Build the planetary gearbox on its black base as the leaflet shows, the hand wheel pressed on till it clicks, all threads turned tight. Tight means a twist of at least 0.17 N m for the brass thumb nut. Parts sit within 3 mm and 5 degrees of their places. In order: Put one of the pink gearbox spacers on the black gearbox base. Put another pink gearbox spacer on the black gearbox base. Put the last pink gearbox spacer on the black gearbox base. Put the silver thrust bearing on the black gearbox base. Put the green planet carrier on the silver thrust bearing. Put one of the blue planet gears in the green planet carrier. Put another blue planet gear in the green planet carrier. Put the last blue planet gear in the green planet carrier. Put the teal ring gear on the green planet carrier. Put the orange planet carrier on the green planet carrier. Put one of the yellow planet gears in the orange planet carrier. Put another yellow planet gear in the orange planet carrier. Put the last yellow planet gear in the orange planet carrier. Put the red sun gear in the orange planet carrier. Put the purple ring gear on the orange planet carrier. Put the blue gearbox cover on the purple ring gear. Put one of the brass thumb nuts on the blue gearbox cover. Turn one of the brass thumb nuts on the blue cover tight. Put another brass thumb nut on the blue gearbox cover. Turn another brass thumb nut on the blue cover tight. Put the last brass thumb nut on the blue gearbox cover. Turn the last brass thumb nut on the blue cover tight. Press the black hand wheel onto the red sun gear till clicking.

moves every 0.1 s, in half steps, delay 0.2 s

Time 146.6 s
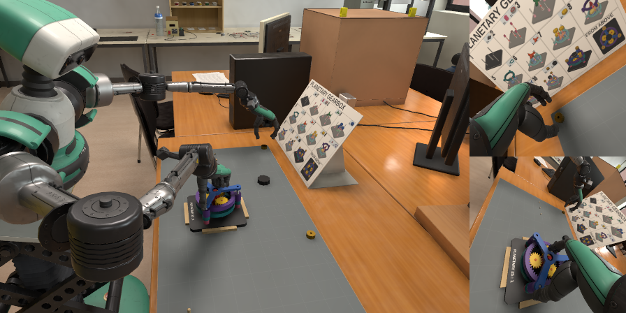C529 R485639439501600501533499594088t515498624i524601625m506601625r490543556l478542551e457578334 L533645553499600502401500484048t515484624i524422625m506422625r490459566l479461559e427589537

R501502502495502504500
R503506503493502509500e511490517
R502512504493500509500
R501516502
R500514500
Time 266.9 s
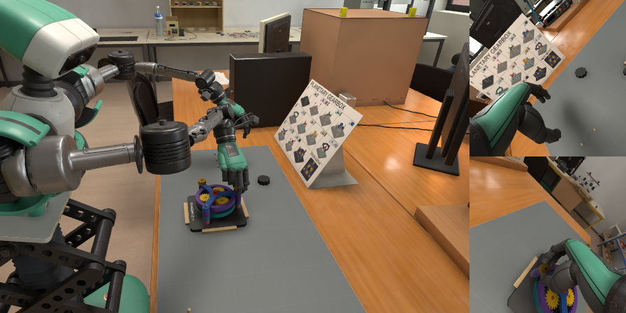C529 R505638449501600499540499408017t513530624i524563625m505563624r490543556l478542551e467577396 L501631525500600501401500512067t515494624i524412625m506413625r490460566l479461560e397575554

R497500499498384501500e506468406
R497500499498384501500i500499500
R499498498498384501500t499502499i500499500e495482400
R498500496500384500500m500499500
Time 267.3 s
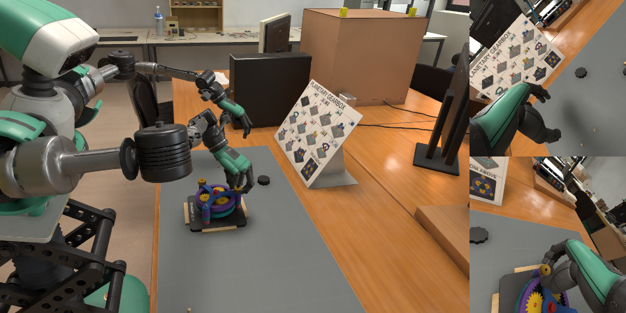C529 R505638449501600500593499464021t513528624i524564625m505564624r490543556l478542551e469571379 L501631525500600501401500512067t515494624i524412625m506413625r490460566l479461560e397574554

R499500498501386502500e484498407
R499498498500394500500
R500498500500400500500e486494452
R502500499500408500500
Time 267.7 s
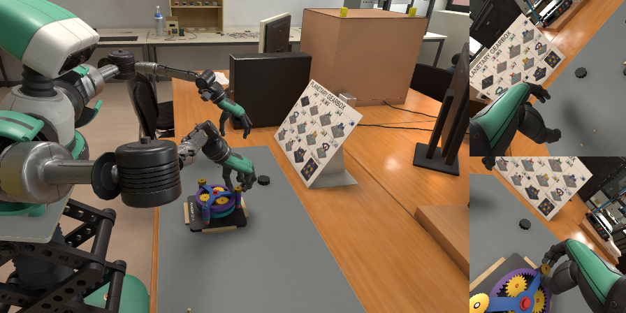C529 R504639449500600499590501544020t513529623i524564625m505564624r490543556l478542551e467568359 L501631525500600501401500512067t515494624i524412625m506413625r490460566l479461560e397574554

R503498501501416502500
R502498499501422502500m501500499
R503498501500422500500
R501498502500416500500t500501500e507580517
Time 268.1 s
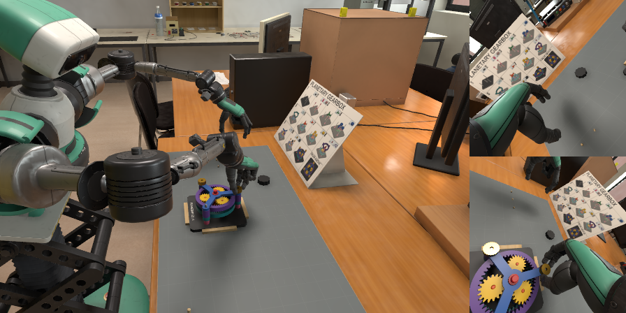C529 R504639449499600499546502589020t513529623i524564625m505564624r490543556l478542551e465569352 L501631525500600501401500512067t515494624i524412625m506413625r490460566l479461560e397575554

R501498502501410502500m500499500e508588534
R501500497501402502500
R500502500500390500500
R500500500500384500500
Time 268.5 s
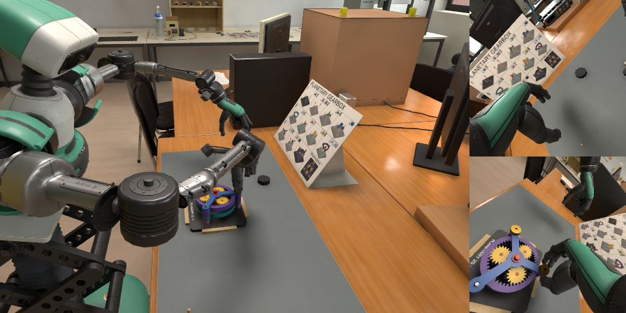C529 R505638449499600499486501599020t513528624i524564625m506564624r490543556l478542551e467583355 L501631525500600501401500512067t515494624i524412625m506413625r490460566l479461560e397574554

R498500501500390500500
R498498501500426500500e500488591
hold
hold
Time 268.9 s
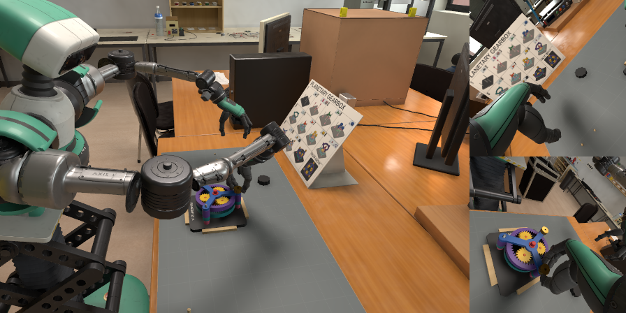C529 R505638449499600500421500561020t513528624i524564625m506564624r490543556l478542551e469588377 L501631525500600501401500512067t515494624i524412625m506413625r490460566l479461560e397574554

R499500498
hold
hold
R500500500500506500500t502500501i500500501m500501502r500497510l501497509
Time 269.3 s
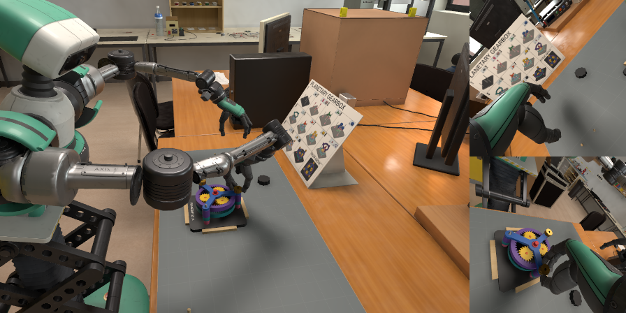C529 R505638449500600499417500556020t513528624i524564625m506563624r490543556l478542551e469586382 L501631525500600501401500512067t515494624i524412625m506413625r490460566l479461560e397575554

R500500500500518500500t502499501i500497501m500498502
R502500499499556498500m500497501
R502500499499596498500t503519494i498491497m500492496r500500501l500501501e496502387
R501500497500614500500t504534486i497485493m500486492r500500497l500500498
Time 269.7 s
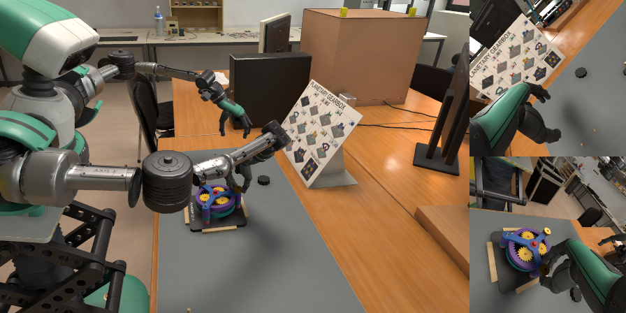C529 R505638449500600499423501564021t514527625i524563626m506563626r490540565l479539559e469587380 L501631525500600501401500512067t515494624i524412625m506413625r490460566l479461560e397575554

R499498498502616499500t506540481i496480491m499483491l501500497
R497496499502604499500i497479491m499483491r500500497l501500497e483468418
R497496499504592498500t509540479i497478490m499482490r500500497
R498496501502586499500t509538481i497479491m500483491l500500498
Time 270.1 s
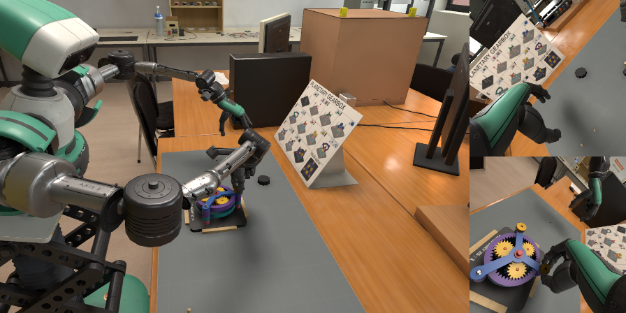C529 R505639449500600498492502600015t512532623i523562625m505561624r490540563l479539557e467586358 L501631525500600501401500512067t515494624i524412625m506413625r490460566l479461560e397574554

R496496502502584499500t510534484i495481492m500485492r500500497l500500498e495476483
R498496501502584499500t511528488i495484494m501488494l500501498
R499496503500586500500t511524491i495487496m502491496r499501497l500501498
R499496503500590500500t511521492i496488496l500501498
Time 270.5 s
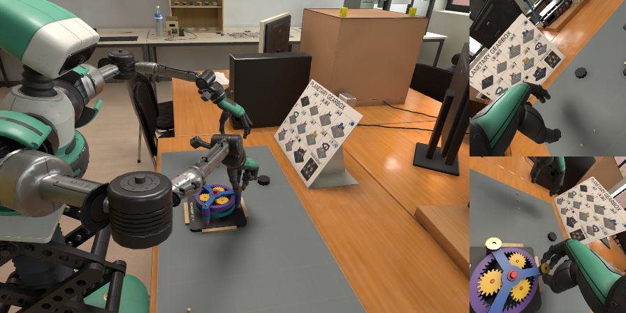C529 R504639449499600499551501586012t509533623i526561625m504560624r491540559l479539554e465579349 L501631525500600501401500512067t515494624i524412625m506413625r490460566l479461560e397574554

R499496503499592498500t511519494i496489496m501493497l500501498
R499496503499590498500t510517495i497489496m500494498r500501499
R502496504499564498500t510516495m500493497l500501499
Rt509517494i497488496r500502499
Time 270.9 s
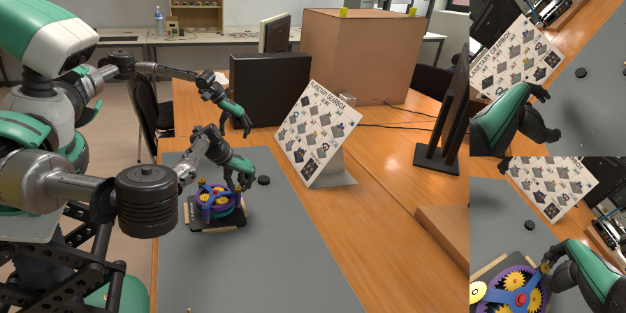C529 R504639449500600500592500538015t512532623i525563625m506561624r490541557l478541552e467578354 L501631525500600501401500512067t515494624i524412625m506413625r490460566l479461560e397574554

Rt510521493m500491496
R500498500498502501500t510526490i496486495m500489495
Rt510528489i496484494m499488495
hold
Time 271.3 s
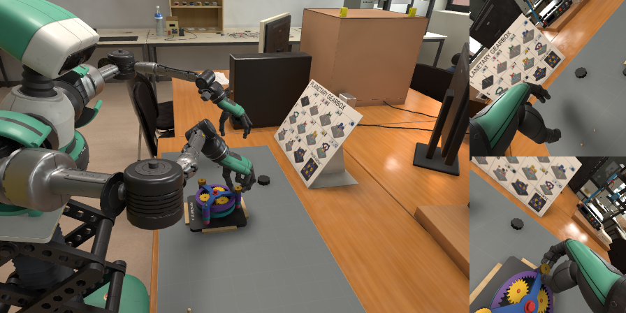C529 R505639449500600500598500519015t512531624i525562625m506561624r490543556l478542551e468579360 L501631525500600501401500512067t515494624i524412625m506413625r490460566l479461560e397574554

Rt510528489
R500498500500512500500t510527489i497485494m500489495
R501498502500526500500
R501498502500534500500t509525490i497486494m501491495
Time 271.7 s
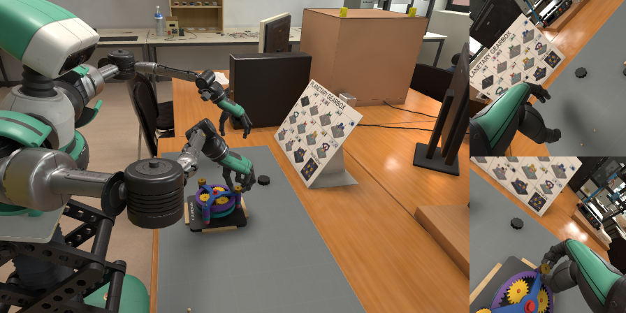C529 R505639449500600500598500518015t514531624i524562625m505560624r490543556l478542551e468579360 L501631525500600501401500512067t515494624i524412625m506413625r490460566l479461560e397574554

R501498502500536500500i497486495m501491496
R501498502500538500500t510524491i497487495e504496535
R501498502500538500500t511525491i497486495
R501498502499526498500
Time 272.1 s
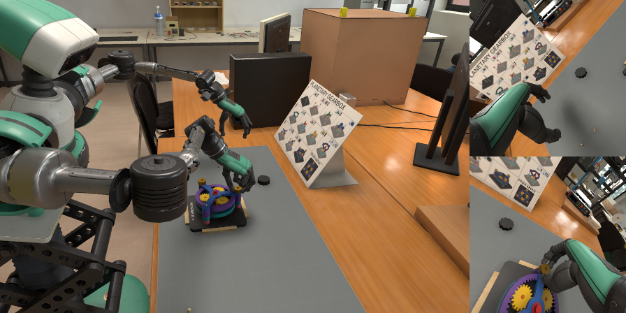C529 R505639449500600500600500495015t512531624i525562625m506561624r490543556l478542551e469580365 L501631525500600501401500512067t515494624i524412625m506413625r490460566l479461560e397574554

hold
Rt512523491
hold
Rt513523492i497487495m499492496
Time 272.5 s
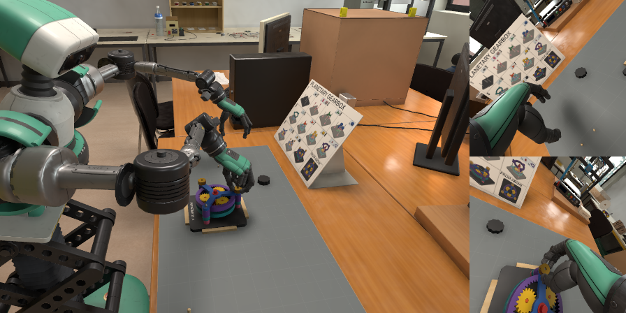C529 R505639449501600499598499480015t512531624i525562625m506561624r490543556l478542551e469580370 L501631525500600501401500512067t515494624i524412625m506413625r490460566l479461560e397574554

hold
R501498502500502500500t513524491
R501498502500516500500t513525491i496486495
R501498502501534502500t513526490i496485495m500492497
R502498504501546502500t513527489i497485494
R502498504500548500500
